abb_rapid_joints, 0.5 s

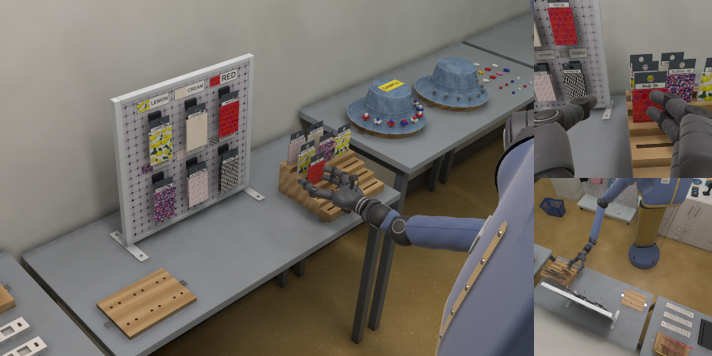R joints -23 38 12 81 23 7 143, 612 -893 906, 89 -46 -1, -46 -88 -12, 85, tips 0 -55 177, 15 53 178, -15 53 178. Torso joints 914. Base. Camera 221 834 2076, 25 -79 -56, -94 -34 5
MoveAbsJ [-22.6,37.9,12.4,81.5,22.6,6.9,143.0], vmax, fine, tool0;
g_MoveTo 85.1;
Set_thumb [0.0,-54.7,176.7];
Set_index [15.2,53.0,178.1];
Set_middle [-15.2,52.8,178.0];
Set_torso [913.7];
Set_base [0.0,0.0,0.0];

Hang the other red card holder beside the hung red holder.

MoveAbsJ [-22.9,39.4,14.1,75.6,21.3,11.8,146.3], vmax, fine, tool0;
g_MoveTo 85.5;
Set_thumb [0.0,-55.2,176.7];
Set_index [15.2,53.7,177.9];
Set_middle [-15.2,52.7,178.8];
